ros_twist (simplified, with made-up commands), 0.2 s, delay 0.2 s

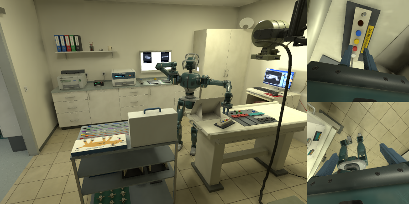R 320 -150 429, 0 0 -100, 0 -100 0, 110. L 491 537 143, 0 0 -100, -48 -88 0, 29. Base. Camera 2319 569 876, -84 -43 -34, -45 89 -1

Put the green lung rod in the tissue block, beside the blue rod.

right_twist: {linear: {x: 0.000, y: 0.000, z: 0.000}, angular: {x: 0.00, y: 0.00, z: 0.00}}
right_gripper: {position: 0.110}
left_twist: {linear: {x: -0.236, y: 0.088, z: -0.050}, angular: {x: 0.00, y: 0.00, z: 0.00}}
left_gripper: {position: 0.033}
cmd_vel: {linear: {x: 0.000, y: 0.000}, angular: {z: 0.00}}
